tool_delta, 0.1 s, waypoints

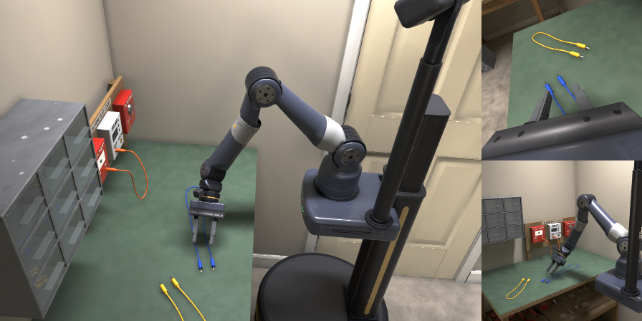R -75 1004 921, -10 66 -75, -99 -1 12, 44. Base. Camera 1065, 3 60 80, 100 -4 0

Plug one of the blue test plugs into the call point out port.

R503499558500500500490 B500500500
